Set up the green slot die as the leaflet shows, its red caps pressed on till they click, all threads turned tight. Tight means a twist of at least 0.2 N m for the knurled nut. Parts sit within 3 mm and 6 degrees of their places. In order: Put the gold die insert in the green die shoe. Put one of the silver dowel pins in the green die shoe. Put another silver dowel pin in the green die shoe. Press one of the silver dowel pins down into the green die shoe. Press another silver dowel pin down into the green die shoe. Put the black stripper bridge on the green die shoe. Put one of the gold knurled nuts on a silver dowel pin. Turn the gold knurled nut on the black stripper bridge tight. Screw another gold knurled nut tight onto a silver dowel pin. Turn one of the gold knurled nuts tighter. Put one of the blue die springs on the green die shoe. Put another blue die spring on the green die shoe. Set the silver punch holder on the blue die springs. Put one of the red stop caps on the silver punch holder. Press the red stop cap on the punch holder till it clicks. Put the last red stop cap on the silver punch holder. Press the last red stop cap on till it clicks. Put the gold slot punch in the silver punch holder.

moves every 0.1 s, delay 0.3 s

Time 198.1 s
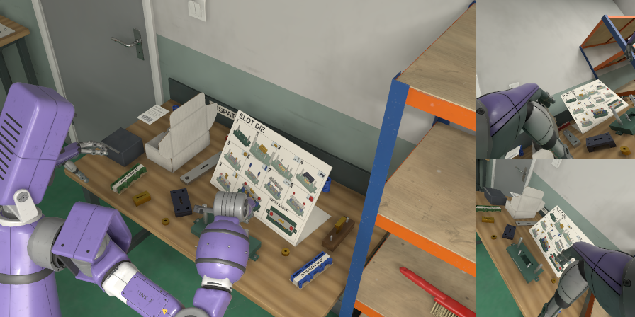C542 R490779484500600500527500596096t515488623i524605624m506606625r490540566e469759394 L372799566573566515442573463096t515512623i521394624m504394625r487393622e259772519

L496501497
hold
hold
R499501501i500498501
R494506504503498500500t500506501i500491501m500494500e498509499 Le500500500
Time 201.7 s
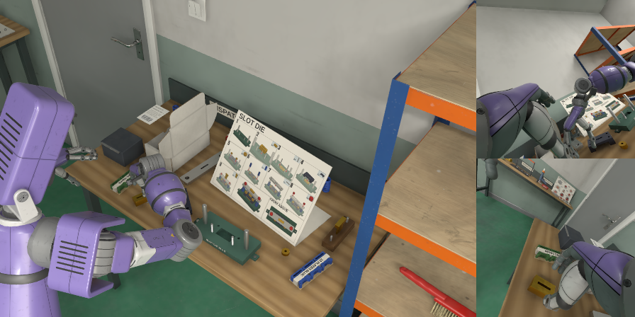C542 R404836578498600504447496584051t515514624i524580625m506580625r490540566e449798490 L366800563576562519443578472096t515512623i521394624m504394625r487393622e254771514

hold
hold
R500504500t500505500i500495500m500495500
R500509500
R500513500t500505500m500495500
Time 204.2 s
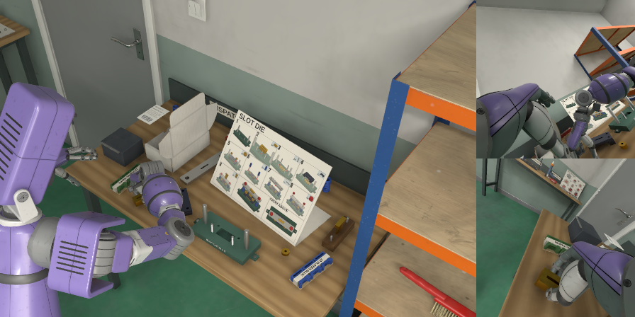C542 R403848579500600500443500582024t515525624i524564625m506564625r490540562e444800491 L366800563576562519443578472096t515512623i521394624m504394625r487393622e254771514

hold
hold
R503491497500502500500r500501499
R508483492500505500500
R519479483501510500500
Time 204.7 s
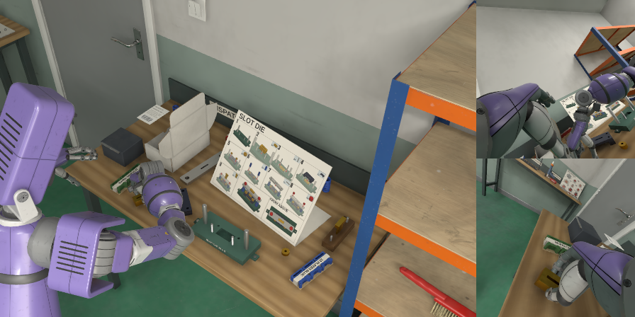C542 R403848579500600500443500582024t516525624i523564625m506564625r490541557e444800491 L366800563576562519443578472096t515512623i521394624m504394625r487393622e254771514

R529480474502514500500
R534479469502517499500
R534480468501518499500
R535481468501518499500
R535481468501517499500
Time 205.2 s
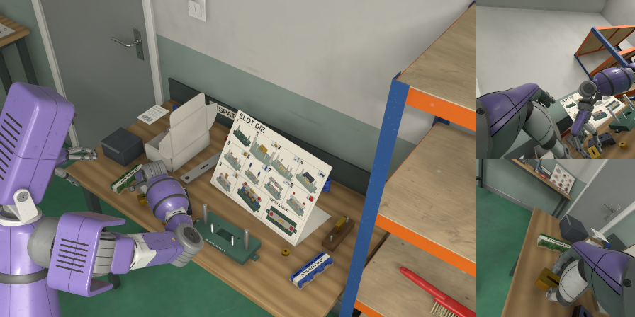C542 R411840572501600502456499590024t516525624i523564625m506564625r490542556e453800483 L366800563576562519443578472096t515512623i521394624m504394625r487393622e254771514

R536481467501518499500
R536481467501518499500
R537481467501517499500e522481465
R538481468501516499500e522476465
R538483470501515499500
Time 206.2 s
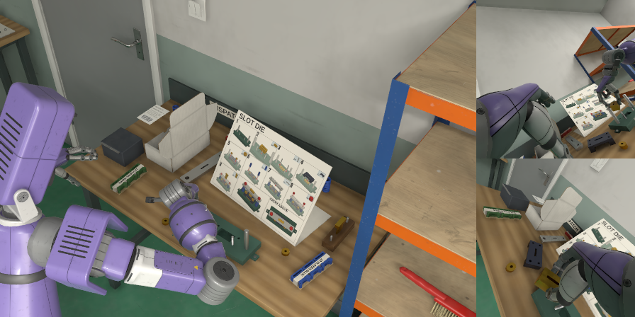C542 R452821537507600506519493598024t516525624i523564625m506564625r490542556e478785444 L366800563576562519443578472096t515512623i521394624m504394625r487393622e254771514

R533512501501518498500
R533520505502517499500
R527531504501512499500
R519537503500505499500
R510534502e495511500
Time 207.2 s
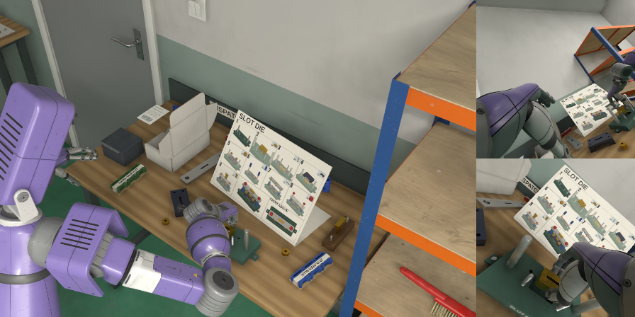C542 R481839534512599505560489579024t515525624i523564625m506564625r490543555e476788438 L366800563576562519443578472096t515512623i521394624m504394625r487393622e254771514

R499500500500501500500
R499501500
R499503500
R499504500
R498502500
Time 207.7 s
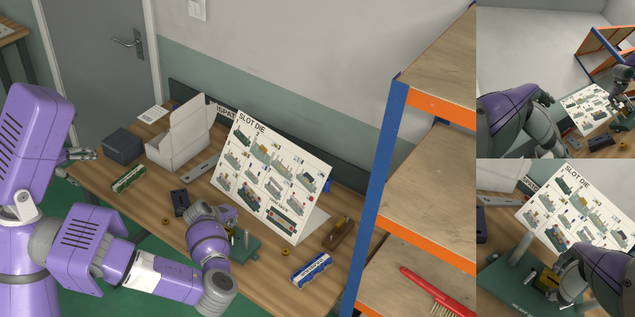C542 R480840534512599505561489579024t515525624i523564625m506564625r490543555e476789438 L366800563576562519443578472096t515512623i521394624m504394625r487393622e254771514

R496500500499500501500
R498500500498500503500
R500501501497500506500
R501502501497500507500
R501501501497500507500
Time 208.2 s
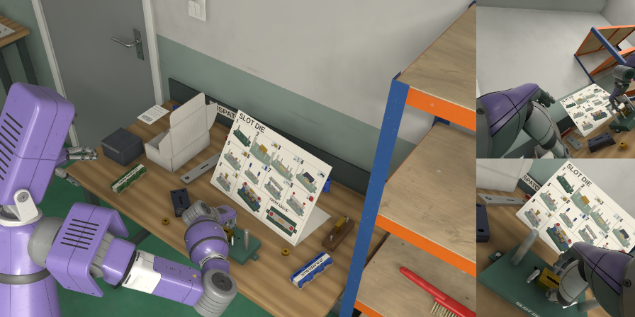C542 R479841534511599504561490579024t515525624i523564625m506564625r490543555e476790439 L366800563576562519443578472096t515512623i521394624m504394625r487393622e254771514

R501501501
R501502501
R501505500t502533487i499484495
R500508500
R500506500
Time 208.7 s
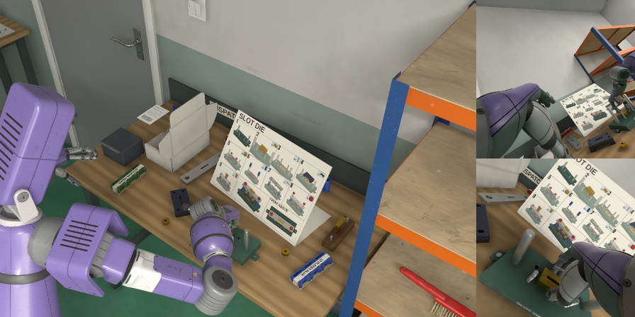C542 R480843534502600499561500579024t515525624i523564625m506564625r490543555e476789440 L366800563576562519443578472096t515512623i521394624m504394625r487393622e254771514

hold
R500506500
hold
Rt502526491i499489496m499487494
R500504500t500509498i500496499m500495498
R500501500t500499500i500501500m500501500
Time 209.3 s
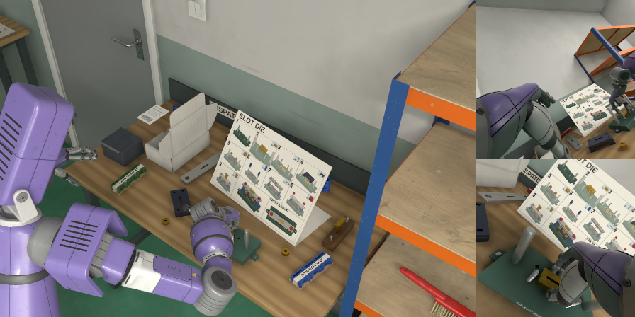C542 R480844534501600500562499579024t515525624i524563625m506564625r490543555e476790440 L366800563576562519443578472096t515512623i521394624m504394625r487393622e254771514

Rt500499500i500502500
R499500500t500499500i500502500m500502500
Rt500498500i500502500m500502500
R500498500t500495500i500506500m500506500r500499502
R500493500i499508500m500507500r500499505
R501488500t501498500i500506500r500497506
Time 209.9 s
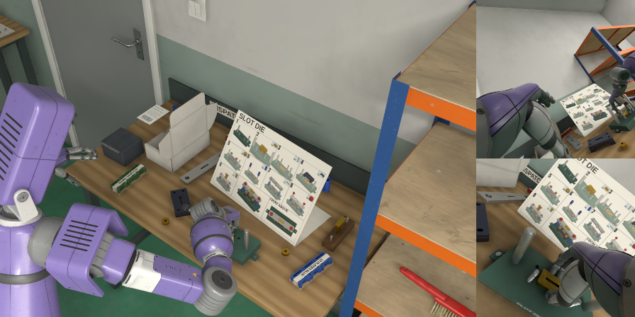C542 R480844535501600499561500579029t514522624i524566625m506566625r490543555e476790440 L366800563576562519443578472096t515512623i521394624m504394625r487393622e254771514

R500491499t501501500r500498507
R500497499r500499505
Rr500500504
Rt500501500
R500499500t500502500i500498500m500497500
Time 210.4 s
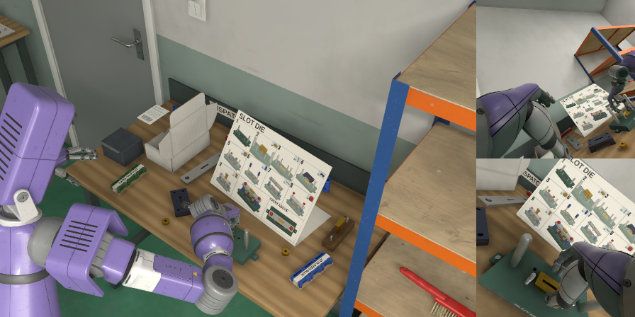C542 R480840534502600500561499579040t515519624i524573625m506573625r490540563e476788440 L366800563576562519443578472096t515512623i521394624m504394625r487393622e254771514

R501495500501503501500t500504500i500496500m500495500 L504499497498501503500
R503489499502506501500t500504500i500496500m500495500 L509497493496501507500
R504483497503510501500t500504500i500496500m500495500 L514495489494500511500
R505478496503513502500t500503500i500496500m500496500 L517494486493500513500
R505474496504515502500t500503500i500496500 L519493485492501515500
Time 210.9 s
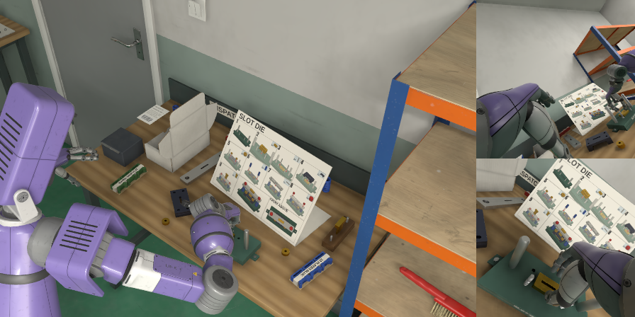C542 R481839534501600500564499577033t515522624i524571625m506570625r490540566e477788440 L367800562574565517441575471096t515512623i521394624m504394625r487393622e254770514

R506473497504516502500t500503500 L520494485491501516500
R506473496504516502500t500503500e503493503 L520494485491501517500
R505474496504515503500t500509498i499496499m500495498r500500499 L520494485491501516500
R506472496504516502500t500501500i500499500m500499500r500500501 L520494485491501516500
R505474496504516502500t500507499i499497500m500496499r500500499 L520495485491500516500
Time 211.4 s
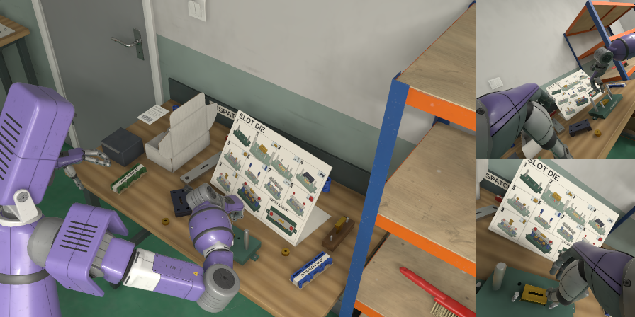C542 R483826533498600508582497558024t515527624i524566625m506565625r490540566e478786440 L376798554554584506424552462096t515512623i521394624m504394625r487393622e260757524

R505474497504515502500t501516495i499492498m499493497r500500497 L521494485491500517500
R505477497503513502500t500498501i500501501m500502501r500500501 L521494485491501516500
R504481498503511501500i501504501r500500502 L520495485491501515500
R502487498502507501500r500500502 L519496486492501514500
R500494499500503501500 L515496489494501511500
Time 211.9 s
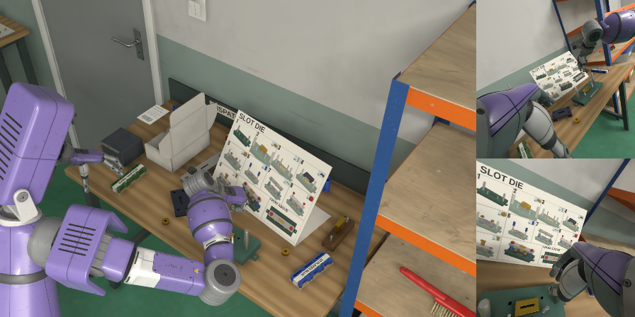C542 R486811531498599516595497531004t516540621i523559624m506558623r490540564e478784443 L386795545526596489412519457096t515512623i521394624m504394625r487393622e277740535

R500498500500501500500m500501500 L511496492496500508500
L505499496498500504500
L502499499499500501500
L500500500
hold
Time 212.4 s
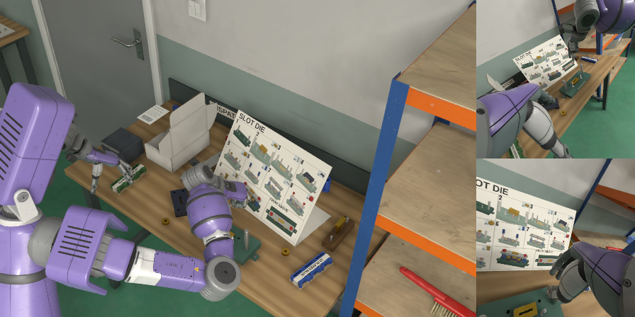C542 R487806530498598519597498522021t515529624i524565626m506565626r490540566e478784445 L394793538505597478410495457096t515512623i521394624m504394625r487393622e295730540

hold
B506498495
B516495487
B527492479
B538488471
B546485464
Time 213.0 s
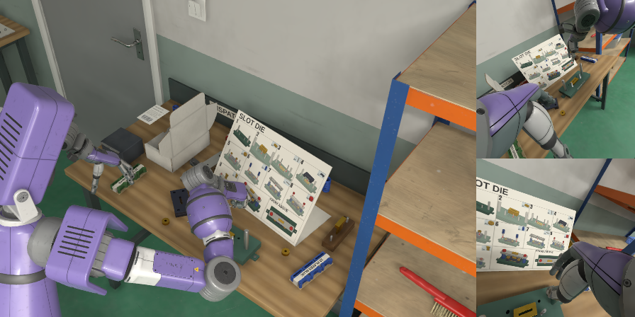C542 R487806530498598519598497522021t515529624i524565626m506565626r490540566e479784445 L394793538505597477410495457096t515512623i521394624m504394625r487393622e297730541

B553482457
B557481454
B560479451
B561479451
B559480453
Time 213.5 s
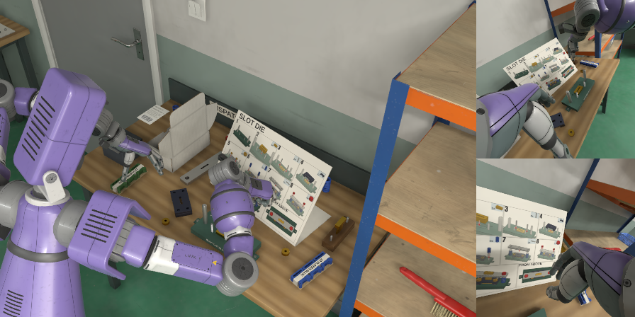C542 R510806533501598519599497510021t515529624i524565626m506565626r490540566e492784449 L419793552502597477405494468096t515512623i521394624m504394625r487393622e322730566

B556481455
B552482458
B544486464
B536489471
B526492479
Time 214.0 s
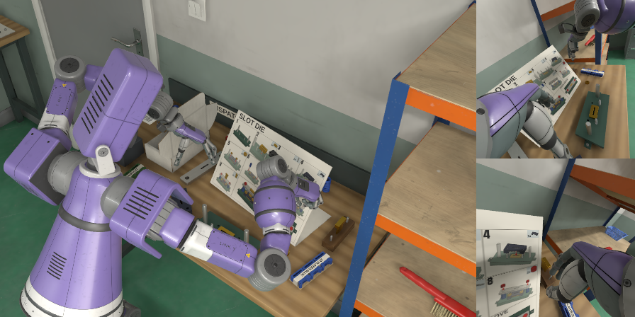C542 R546806530504598519600497492021t515529624i524565626m506565626r490540566e512784452 L460793566498597477401494486096t515512623i521394624m504394625r487393622e367730598

B516495487
hold
L498499499
hold
hold
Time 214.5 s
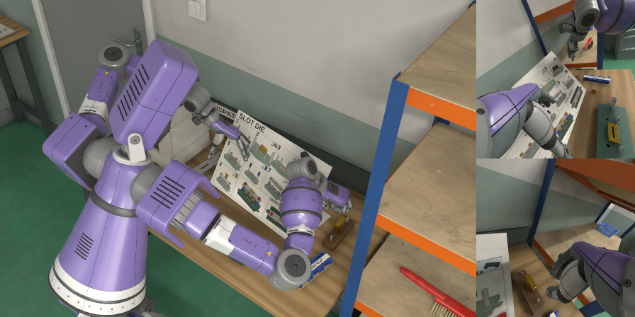C542 R565807527506598518598498482021t515529624i524565626m506565626r490540566e523784452 L483794571495597477400494496096t515512623i521394624m504394625r487393622e393730612

hold
hold
hold
R499508499501502500500
R500519498501505500500
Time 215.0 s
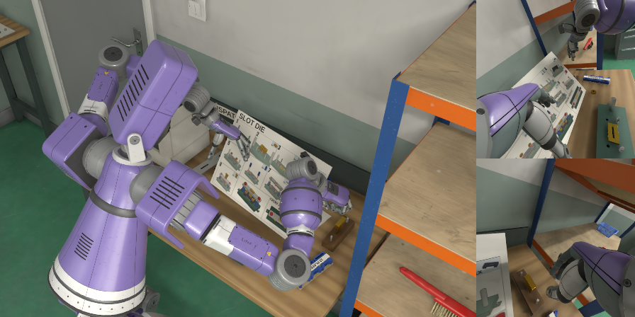C542 R565806526506598518598497482021t515529624i524565626m506565626r490540566e523784452 L482793571495597477400494496096t515512623i521394624m504394625r487393622e393730612

R501531496502507500500
R501539495503509500500
R500541495503510500500
R500540495502510500500
R500531497502508500500
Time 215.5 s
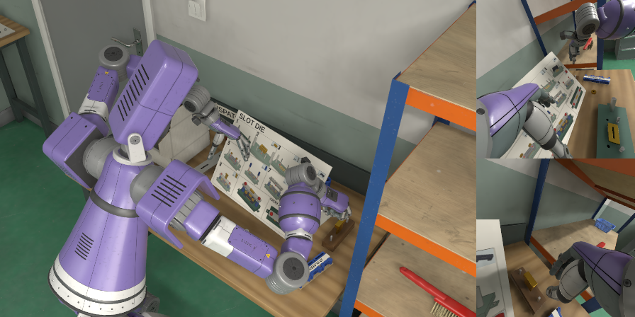C542 R565814526507598519597498475021t515529624i524565626m506565626r490540566e521787451 L482793571495597477400494496096t515512623i521394624m504394625r487393622e393730612

R500522498502505500500e495507500
R500511499501503500500
R500503499
R500500500
hold
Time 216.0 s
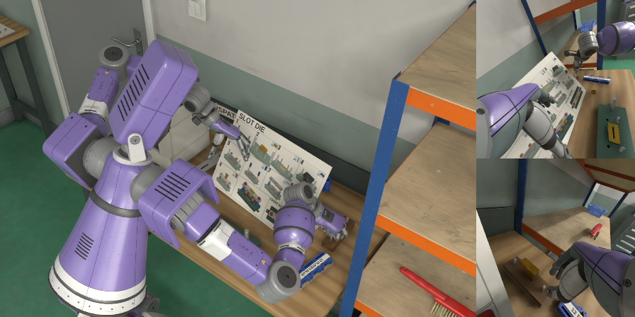C542 R565832524510597523592500461021t515529624i524565626m506565626r490540566e516795450 L482793571495597477400494496096t515512623i521394624m504394625r487393622e393730612

R500501501
R501504504
R503508507
R503512507
R502515505
R501514502
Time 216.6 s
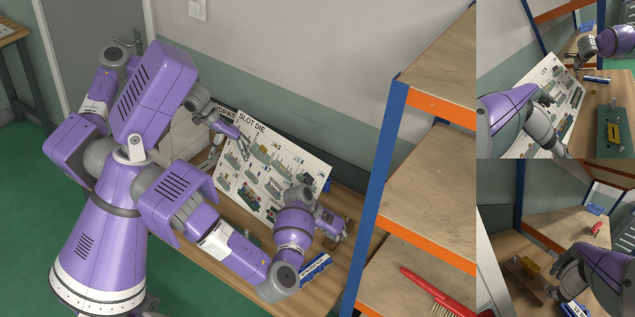C542 R566835525510597523592500460021t515529624i524565626m506565626r490540566e516796451 L482793571495597477400494496096t515512623i521394624m504394625r487393622e393730612

R500510500
hold
R500502500
hold
hold
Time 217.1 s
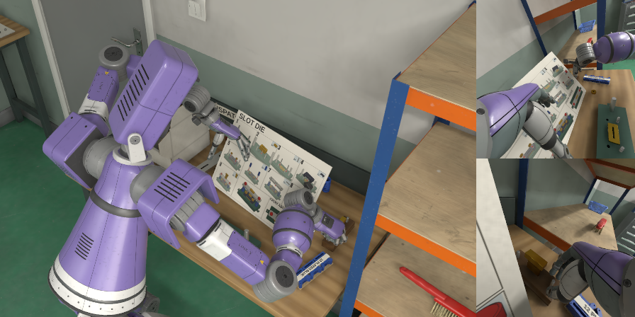C542 R566841526510597523592500460021t515529624i524565626m506565626r490540566e515799453 L482793571495597477400494496096t515512623i521394624m504394625r487393622e393730612

Rt500503500i500496500m500497500
R499499501t500505500i500494500m500495500
Rt500505500i500494500m500494500
Rt500505500i500494500m500494500
Rt500505500m500495500
Rt500502499i499498499m500498499
Rt500505499i499496499m500497499r500500498
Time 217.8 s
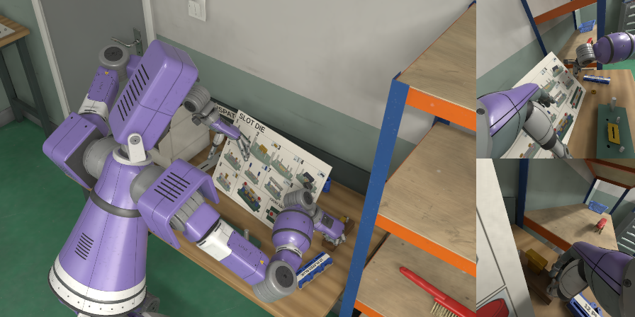C542 R566841526510597523592500460012t515533624i524560626m506561626r490540566e514799454 L482793571495597477400494496096t515512623i521394624m504394625r487393622e393730612

Rt500501500i500498500m500499500r500500499
Rt500504499i500497499m500497499r500500499
Ri500498499m500499499r500500498
Rt500504499m500498499r500500497
hold
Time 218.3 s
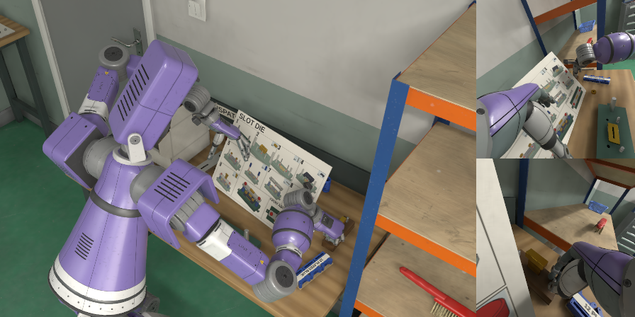C542 R566841527510597523592500460002t515538624i524555625m506555625r490540565e514799454 L482793571495597477400494496096t515512623i521394624m504394625r487393622e393730612

R500499500r500501498
R500490500
R501478500500499500500
R501465500500495500500
R500458500500490501500e512477489
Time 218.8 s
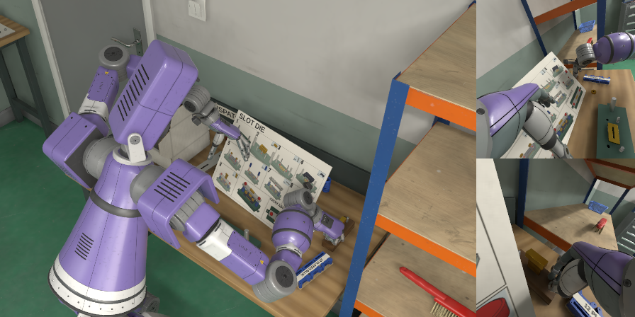C542 R566841527510597523592500460001t515539624i524554625m506554625r490541562e514799454 L482793571495597477400494496096t515512623i521394624m504394625r487393622e393730612

R498456500500485501500
R494458501500483500500
R485464502500482500500
R477470504500482500500
R473479505500481500500
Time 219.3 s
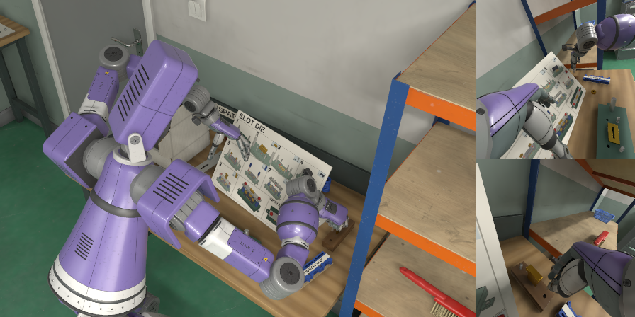C542 R566823527506597524596500473000t515539624i524554625m506554625r490541561e519790450 L482793571495597477400494496096t515512623i521394624m504394625r487393622e393730612

R473488505500482501500
R475494505500481501500
R478498505500481500500e498483485
R479501505500481500500
R480502504501482501500
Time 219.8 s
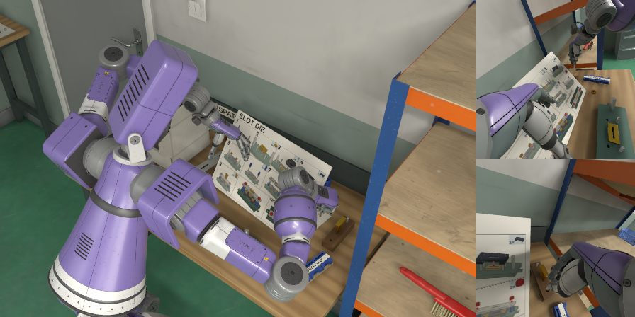C542 R554808529498597524600500507000t515539624i524554625m506554625r490541561e520780442 L482793571495597477400494496096t515512623i521394624m504394625r487393622e393730612

R479503504501482501500
R477504505500482500500
R476505505500482500500
R475507505500482500500
R473508506500482500500
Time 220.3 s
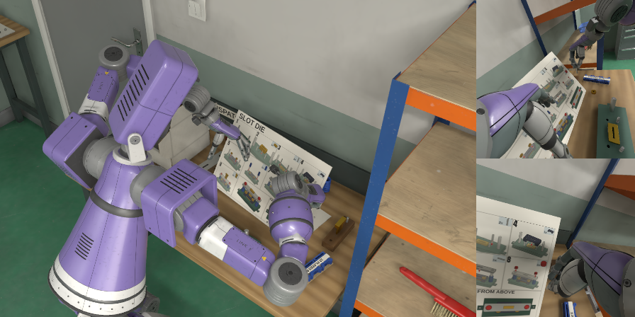C542 R541809531490597523591500541000t515539624i524554625m506554625r490541561e519772434 L482793571495597477400494496096t515512623i521394624m504394625r487393622e393730612

R471509507500481501500
R471510506500481501500
R471510506500482500500
R474509506500482500500
R476508506501482501500
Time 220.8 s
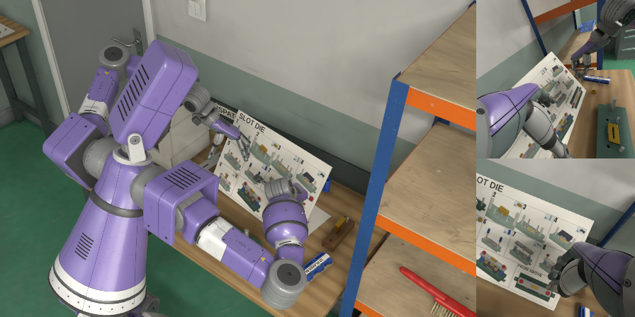C542 R527812534483597517571500570000t515539624i524554625m506554625r490541561e518771432 L482793571495597477400494496096t515512623i521394624m504394625r487393622e393730612

R477508505501482501500
R478508505500482500500
R478508505500481500500
R478508505500481500500
R478508505500482500500
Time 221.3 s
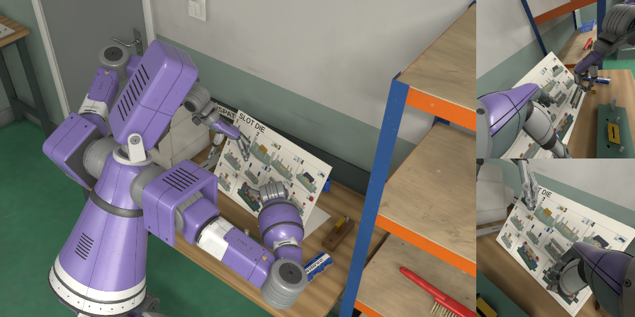C542 R512817537478597511543500590000t515539624i524554625m506554625r490541561e518773434 L482793571495597477400494496096t515512623i521394624m504394625r487393622e393730612

R478509505500482500500
R478509505500482501500
R477508505500482501500
R477508505500482500500
R477508505500482500500
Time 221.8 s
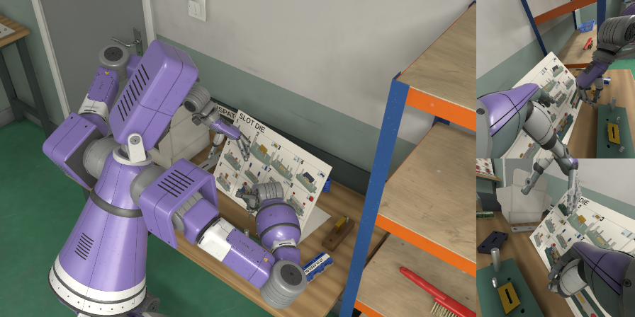C542 R500822539476597502509500600000t515539624i524554625m506554625r490541561e518782440 L482793571495597477400494496096t515512623i521394624m504394625r487393622e393730612

R478508505500482500500
R477508505500482500500
R478508505500482500500
R477508505500482500500
R479508504500483500500
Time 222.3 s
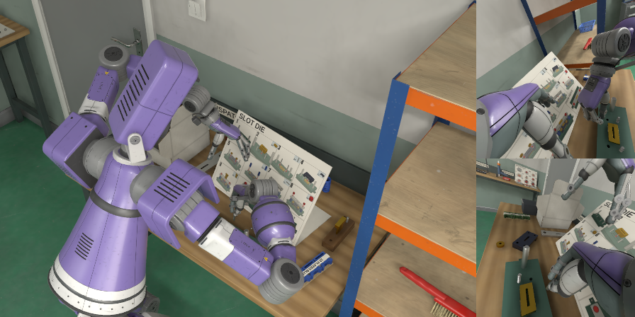C542 R487827541476597494474500597000t515539624i524554625m506554625r490541561e518792449 L482793571495597477400494496096t515512623i521394624m504394625r487393622e393730612

R482509504500484500500
R487513503500490500500
R492515501500495500500
R497510500
hold
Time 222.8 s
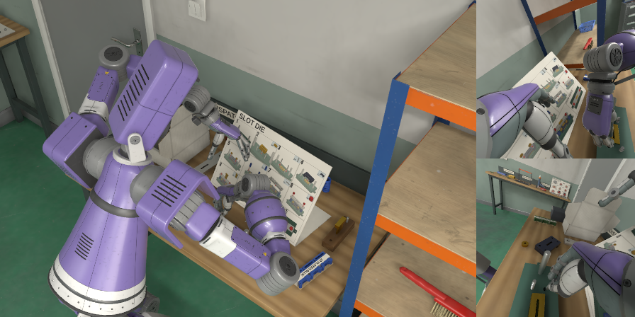C542 R476831544480597487444500583000t515539624i524554625m506554625r490541561e517799461 L482793571495597477400494496096t515512623i521394624m504394625r487393622e393730612

hold
hold
R501498498499500501500
R502495497498500502500
R503495497498500502500
R503496497499500502500
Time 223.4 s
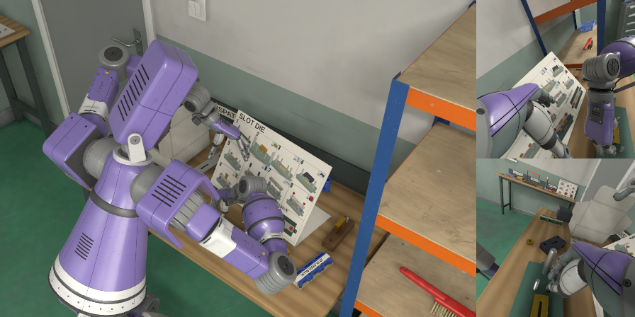C542 R474836544480597486441500580000t515539624i524554625m506554625r490541561e515802462 L482793571495597477400494496096t515512623i521394624m504394625r487393622e393730612

R502497498
hold
hold
R500501500
R500502499
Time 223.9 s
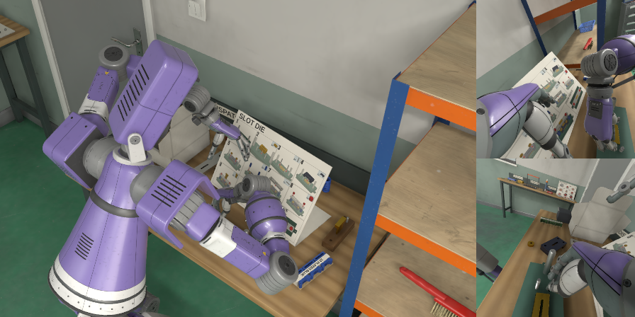C542 R475833542477596484441500580000t515539624i524554625m506554625r490541561e516800461 L482793571495597477400494496096t515512623i521394624m504394625r487393622e393730612

R500503499
R500503500
R500504500
R500504500
R501503500
R500503500
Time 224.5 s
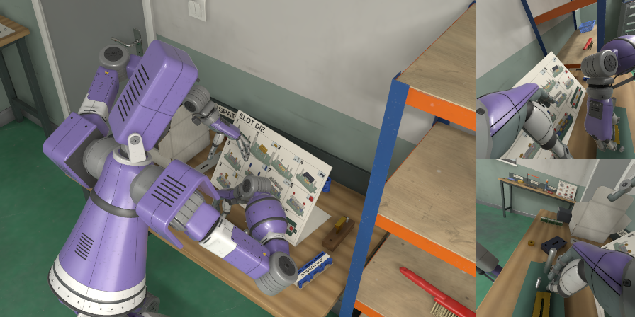C542 R475834542477596483441500580000t515539624i524554625m506554625r490541561e516800461 L482793571495597477400494496096t515512623i521394624m504394625r487393622e393730612

hold
hold
hold
R500499501502500499500
R500499502504500497500
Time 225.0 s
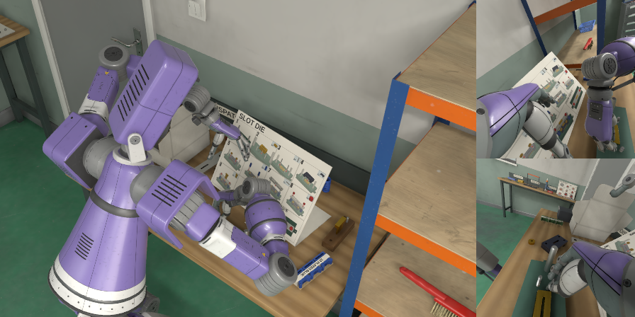C542 R475836542477596483441500580000t515539624i524554625m506554625r490541561e515801461 L482793571495597477400494496096t515512623i521394624m504394625r487393622e393730612

R499499501505500496500
R498499501506500496500
R498500502506500496500
R499500501505500497500
hold
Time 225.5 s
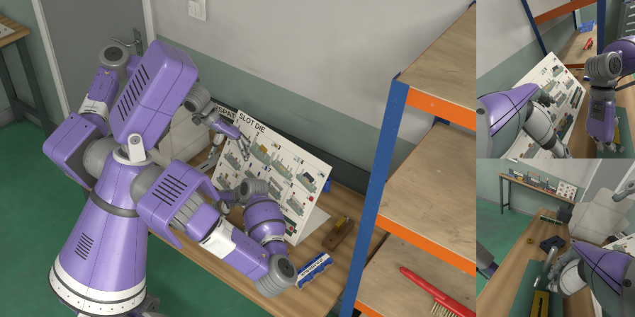C542 R475836543482598489440498580000t515539624i524554625m506554625r490541561e515801459 L482793571495597477400494496096t515512623i521394624m504394625r487393622e393730612

hold
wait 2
R499501500
hold
R500502500
R500503500
